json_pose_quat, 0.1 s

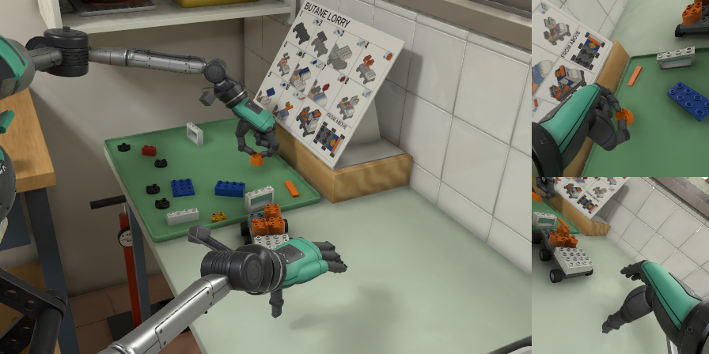R 567 -95 65, 26 29 -92, 77 52 38, 96, tips 15 -12 123, 21 106 124, 4 106 125, -13 107 122, -28 104 102. L 568 398 44, 0 1 -100, -90 44 0, 7, tips 18 -30 107, 18 -62 109, 7 -44 69, -10 -40 61, -21 -40 55. Base. Camera 391 -802 674, 14 86 -49, 99 -16 1
{"right": {"position": [0.567, -0.095, 0.065], "rotation": [0.051, 0.453, 0.869, 0.191], "gripper": 0.096, "thumb": [0.015, -0.012, 0.123], "index": [0.021, 0.106, 0.124], "middle": [0.004, 0.106, 0.125], "ring": [-0.013, 0.107, 0.122], "little": [-0.028, 0.104, 0.102]}, "left": {"position": [0.568, 0.398, 0.044], "rotation": [0.004, -0.527, 0.850, 0.003], "gripper": 0.007, "thumb": [0.018, -0.030, 0.107], "index": [0.018, -0.062, 0.109], "middle": [0.007, -0.044, 0.069], "ring": [-0.010, -0.040, 0.061], "little": [-0.021, -0.040, 0.055]}, "base": [0.000, 0.000, 0.000]}

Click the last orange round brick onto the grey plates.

{"left": {"position": [0.560, 0.345, 0.057], "rotation": [0.005, -0.424, 0.906, 0.002], "gripper": 0.004, "thumb": [0.018, -0.032, 0.105], "index": [0.019, -0.058, 0.107], "middle": [0.007, -0.044, 0.068], "ring": [-0.010, -0.041, 0.061], "little": [-0.020, -0.040, 0.055]}}
